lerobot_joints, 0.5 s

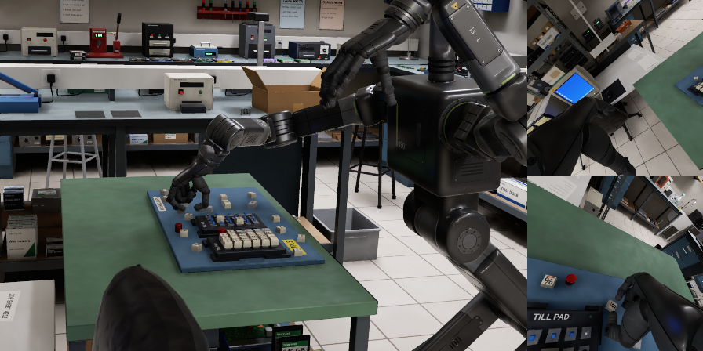R joints 72 29 -67 86 40 -91 74, 591 -164 32, -11 5 -99, 89 -43 -13, 11, tips 18 28 106, 17 65 107, 7 43 74, -10 40 66, -22 39 60. L joints 124 71 -67 90 87 -106 18, 420 443 412, 0 0 -100, -100 0 0, 96, tips 15 12 123, 21 -106 124, 4 -106 125, -13 -107 122, -28 -104 102. Torso joints 249. Base. Camera 909 1575 589, -27 -93 -25, -96 27 4
{"right_j1.pos": 71.8, "right_j2.pos": 29.0, "right_j3.pos": -67.4, "right_j4.pos": 85.6, "right_j5.pos": 40.2, "right_j6.pos": -91.2, "right_j7.pos": 74.1, "right_grip.pos": 12, "right_thumb_x.pos": 17.5, "right_thumb_y.pos": 28.3, "right_thumb_z.pos": 106.4, "right_index_x.pos": 17.5, "right_index_y.pos": 65.4, "right_index_z.pos": 107.5, "right_middle_x.pos": 6.6, "right_middle_y.pos": 43.4, "right_middle_z.pos": 74.1, "right_ring_x.pos": -9.7, "right_ring_y.pos": 40.3, "right_ring_z.pos": 66.1, "right_little_x.pos": -21.5, "right_little_y.pos": 39.1, "right_little_z.pos": 59.7, "left_j1.pos": 124.0, "left_j2.pos": 71.2, "left_j3.pos": -67.3, "left_j4.pos": 90.0, "left_j5.pos": 87.5, "left_j6.pos": -105.7, "left_j7.pos": 18.0, "left_grip.pos": 100, "left_thumb_x.pos": 15.1, "left_thumb_y.pos": 12.0, "left_thumb_z.pos": 123.1, "left_index_x.pos": 21.1, "left_index_y.pos": -105.7, "left_index_z.pos": 124.2, "left_middle_x.pos": 4.0, "left_middle_y.pos": -106.2, "left_middle_z.pos": 125.3, "left_ring_x.pos": -12.5, "left_ring_y.pos": -106.9, "left_ring_z.pos": 121.5, "left_little_x.pos": -28.1, "left_little_y.pos": -104.4, "left_little_z.pos": 102.2, "t1.pos": 249.3, "forward.pos": 0.0, "left.pos": 0.0, "turn_left.pos": 0.0}

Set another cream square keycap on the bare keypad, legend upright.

{"right_j1.pos": 70.3, "right_j2.pos": 28.7, "right_j3.pos": -67.7, "right_j4.pos": 84.0, "right_j5.pos": 38.4, "right_j6.pos": -89.3, "right_j7.pos": 75.1, "right_grip.pos": 12, "right_thumb_x.pos": 17.6, "right_thumb_y.pos": 28.0, "right_thumb_z.pos": 106.6, "right_index_x.pos": 17.4, "right_index_y.pos": 65.4, "right_index_z.pos": 107.5, "right_middle_x.pos": 6.6, "right_middle_y.pos": 43.4, "right_middle_z.pos": 74.3, "right_ring_x.pos": -9.7, "right_ring_y.pos": 40.3, "right_ring_z.pos": 66.2, "right_little_x.pos": -21.4, "right_little_y.pos": 39.1, "right_little_z.pos": 59.7, "left_j1.pos": 124.0, "left_j2.pos": 71.2, "left_j3.pos": -67.3, "left_j4.pos": 90.0, "left_j5.pos": 87.5, "left_j6.pos": -105.7, "left_j7.pos": 18.0, "left_grip.pos": 100, "left_thumb_x.pos": 15.1, "left_thumb_y.pos": 12.0, "left_thumb_z.pos": 123.1, "left_index_x.pos": 21.1, "left_index_y.pos": -105.6, "left_index_z.pos": 124.2, "left_middle_x.pos": 4.0, "left_middle_y.pos": -106.2, "left_middle_z.pos": 125.3, "left_ring_x.pos": -12.5, "left_ring_y.pos": -106.9, "left_ring_z.pos": 121.5, "left_little_x.pos": -28.1, "left_little_y.pos": -104.4, "left_little_z.pos": 102.2, "t1.pos": 249.4, "forward.pos": 0.0, "left.pos": 0.0, "turn_left.pos": 0.0}
